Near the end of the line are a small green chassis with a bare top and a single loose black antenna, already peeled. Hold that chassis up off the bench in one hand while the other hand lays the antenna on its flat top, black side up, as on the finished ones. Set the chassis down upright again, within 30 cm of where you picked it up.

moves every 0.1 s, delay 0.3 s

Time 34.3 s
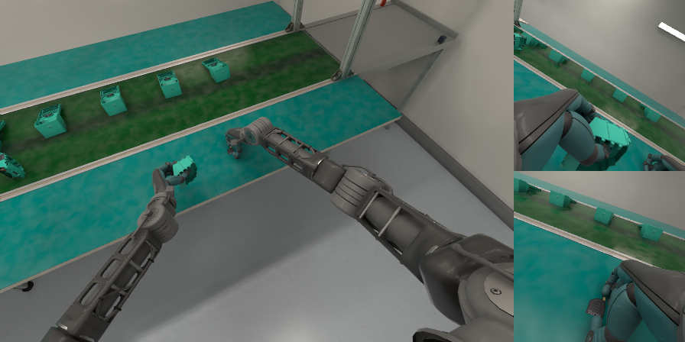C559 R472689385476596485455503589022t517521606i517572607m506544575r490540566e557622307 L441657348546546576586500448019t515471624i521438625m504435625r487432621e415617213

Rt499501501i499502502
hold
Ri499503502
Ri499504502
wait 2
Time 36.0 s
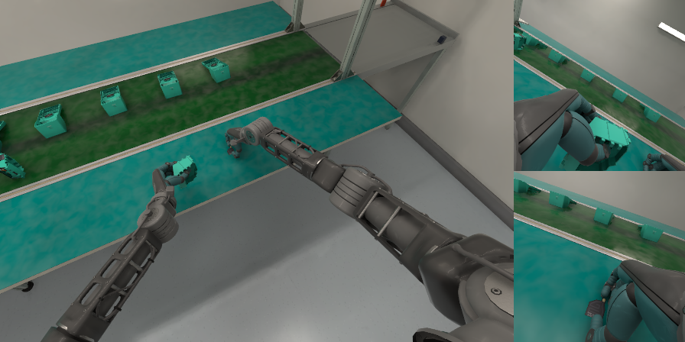C559 R472689386476596485455502589019t517523606i517570607m506544572r490540565e556622307 L441657348546546576586500448019t515471624i521438625m504435625r487432621e415617213

Rm500500497r500500497
hold
Rm500500497r500501497
hold
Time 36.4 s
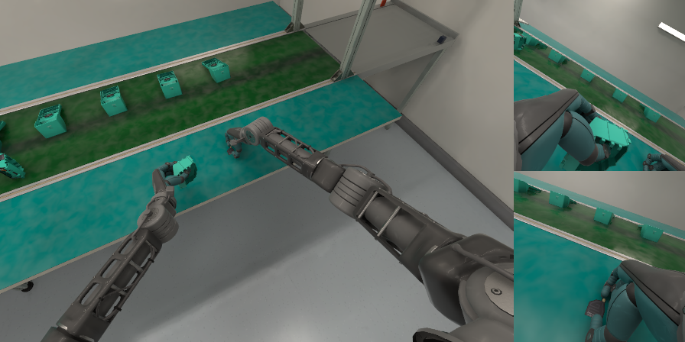C559 R472689386476596485454503589019t517523607i517570607m506544569r490540561e556622307 L441657348546546576586500448020t515471624i521438625m504435625r488432621e415617213

Rm500500497r500501498 Lr500503499
R500501499500500500500
R500503498m500501498r500501498
hold
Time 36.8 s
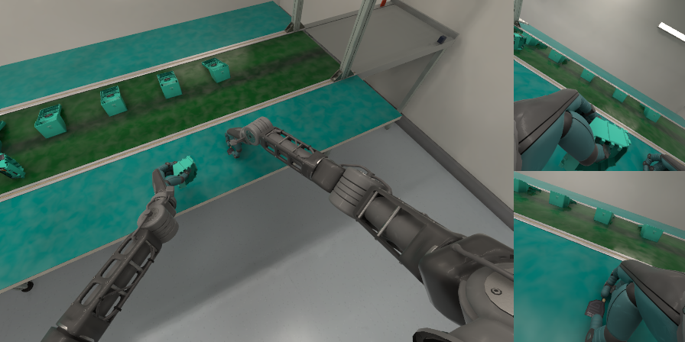C559 R472689386476596485454503589019t517523607i517570607m506544565r490541558e556622307 L441657348546546576586500448020t515471624i521438625m504435625r488432621e415617213

R501503498t500512496i502488496r500501499
R501502498t500513495i502487495r500501500 Lt501482495
R501501498r500501500
R501499498
R500496498t501507499i501494499
R500493500t500491504i499507505m500500502r500499502
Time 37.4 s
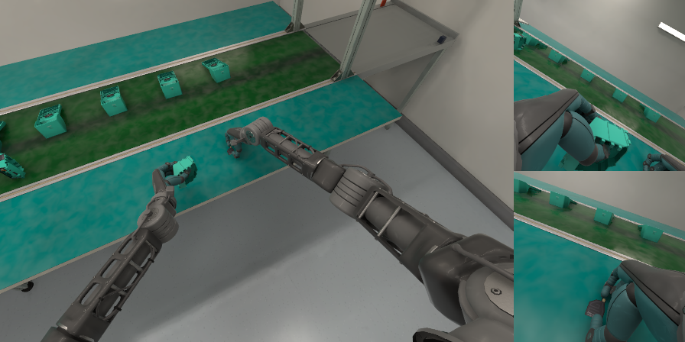C559 R472689386476596485454502589019t517523607i517570608m506545563r490543556e556622307 L441657348546546576586500448020t515471624i521438625m504435625r488432621e415617213

Rt500490504m500499508r500498507
Rt500493503
Ri499502501m500500506r500499506
R500499500m500500505r500499505
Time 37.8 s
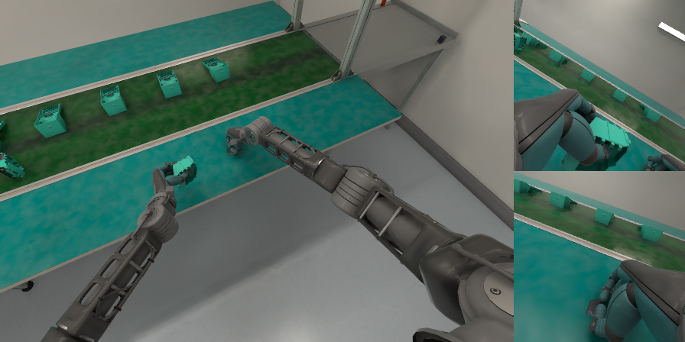C559 R472688385476596485454502589005t518533604i519560606m506545564r490543557e557622307 L441657348546546576586500448020t515471624i521438625m504435625r488432621e415617213

R501498499
R503496498t499492502i499508500m500500502
R506494495m500500501
R508492493t499493501
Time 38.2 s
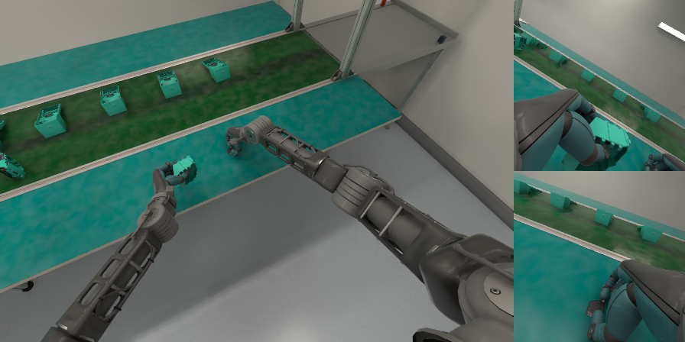C559 R472688385476596485454503589010t518529606i517565608m506544572r490541564e557622307 L441657348546546576586500448020t515471624i521438625m504435625r488432621e415617213

R508491493t500498498
R507492493500500499500t500499498
R505493495t500500499
R503496496
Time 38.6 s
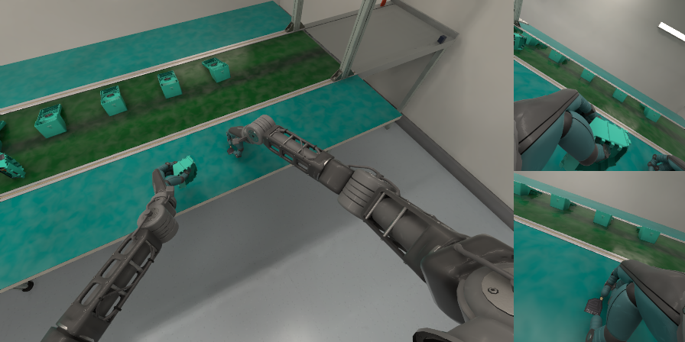C559 R475685383476596485455502589021t517522608i517572608m506544574r490540566e562623307 L441657348546546576586500448020t515471624i521438625m504435625r488432621e415617213

hold
Lt502481494i499511497
hold
hold
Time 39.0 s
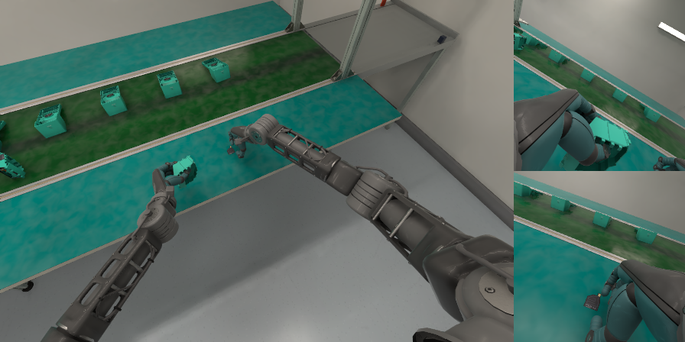C559 R477683381477596485455503589022t517521606i516573608m506544574r490540566e567624306 L441657348546546576586500448020t515471624i521438625m504435625r488432621e415617213

hold
hold
R499501501
R498501502
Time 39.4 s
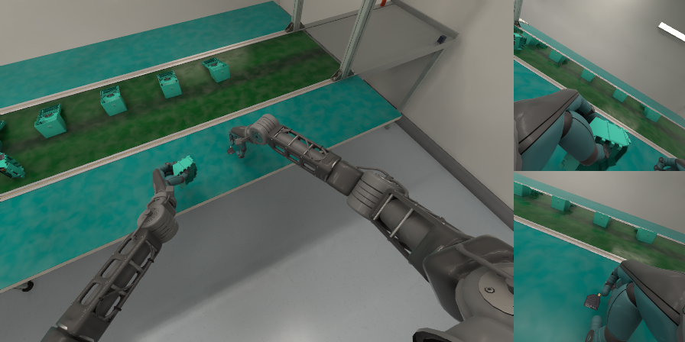C559 R477682381477596485455503589022t517521606i516573608m506544574r490540566e567624306 L441657348546546576586500448019t515471624i520438625m504435625r488432621e415617213

R495503504
R494505506
R492507508
R491508508
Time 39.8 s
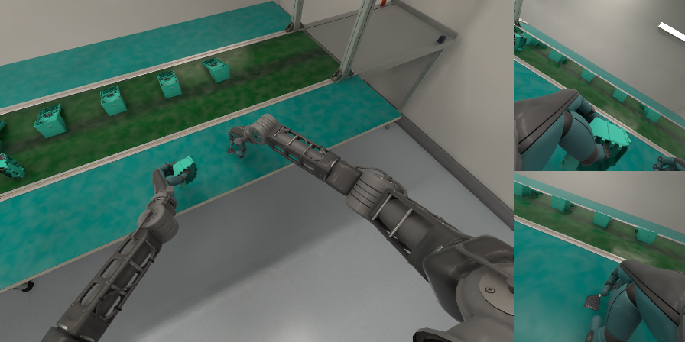C559 R476683382477596485455503589022t517521606i516573608m506544574r490540566e566624306 L441657348546546576586500448019t515471624i520438625m504435625r488432621e415617213

R493509507
R496510504
R499508502
R499506500
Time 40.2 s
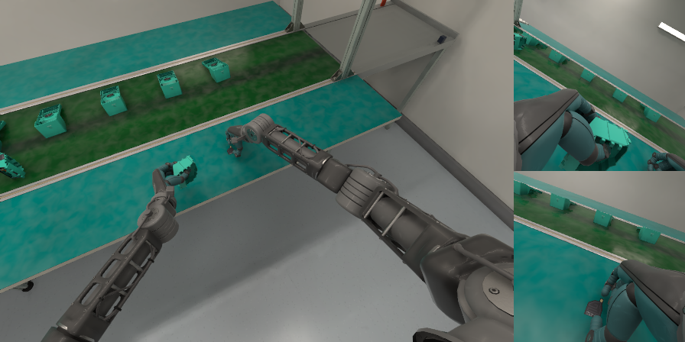C559 R473686385477596485455503589022t517521606i516573608m506544574r490540566e558622307 L441657348546546576586500448019t515471624i520438625m504435625r488432621e415617213

hold
hold
hold
R501501501
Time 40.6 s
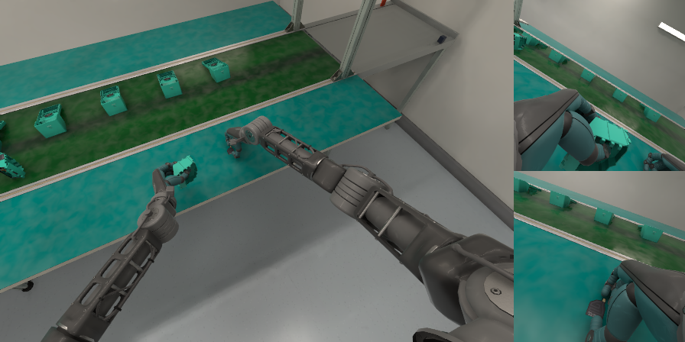C559 R472689385477596485455503589022t517521606i516573608m506544574r490540566e556622307 L441657348546546576586500448019t515471624i520438625m504435625r488432621e415617213

R500502501
R500503500500500501500
R500504500
R500505499i500501500 Lt501482495m500507497
R500506499
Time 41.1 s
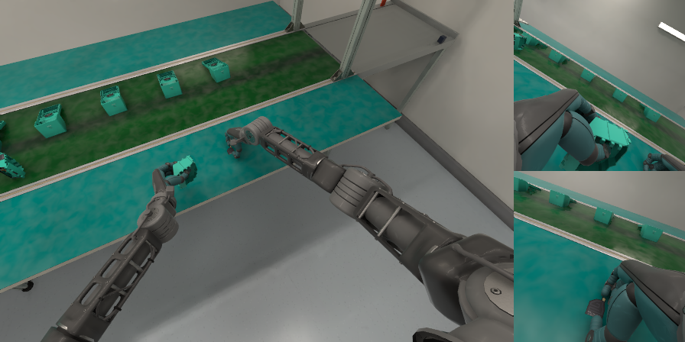C559 R472689385477596485455503589022t517521606i517572608m506544574r490540566e556622307 L441657348546546576586500448019t515471624i520438625m504435625r488432621e415617213

hold
R501505499
R501504498t499500501
Ri499503501
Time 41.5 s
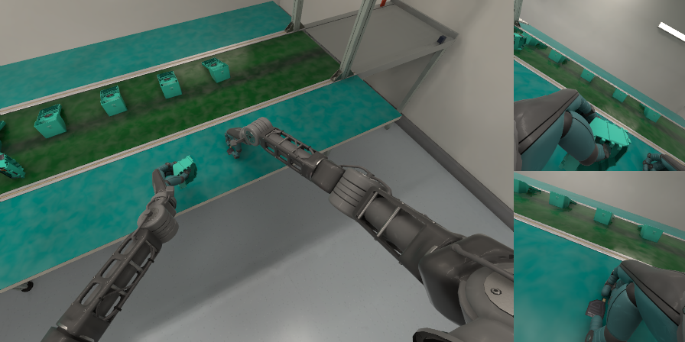C559 R472690386476596485454502589021t517521606i517571607m506544574r490540566e556622307 L441657348546546576586500448019t515471624i520438625m504436625r488432621e415617213

hold
hold
Ri499502502
Rt498499501
R501505499499500499500
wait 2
R501505498i499503502
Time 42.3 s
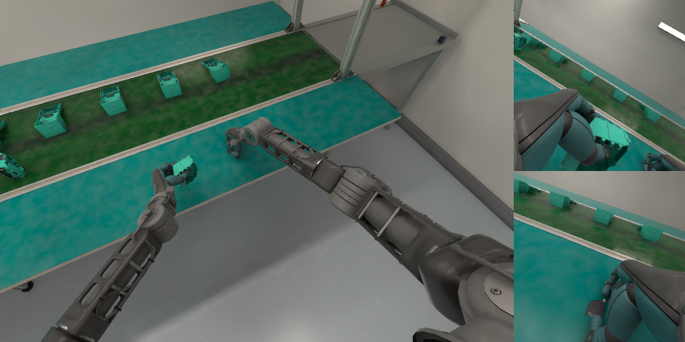C559 R472689386476596485455502589022t517521607i517572607m506544574r490540566e555622307 L441657348546546576586500448019t515471624i520438625m504436625r488432621e415617213

Ri499504502
hold
hold
Rt500505500i500496501
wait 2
Rt500500499i501495500
Rt500504499i501496499m500500499r500500499
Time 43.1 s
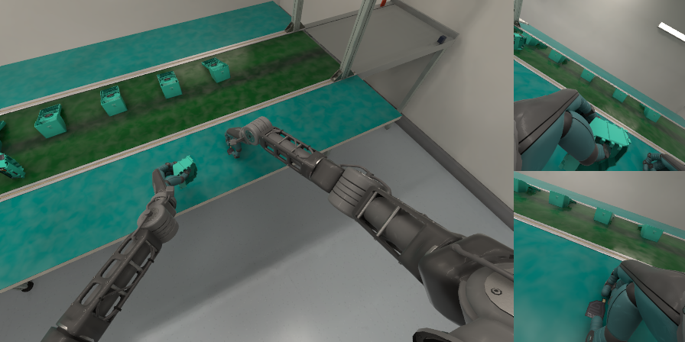C559 R472689386476596485455503589021t517522607i517571608m506544574r490540566e555622307 L441657348546546576586500448019t515471624i520438625m504436625r488432621e415617213

Rt500509497i501492497m500500497r500500497
Rt501514496i502489495
Ri502488495m500500497r500500497
Rt501514496i502487495m500500497r500500497
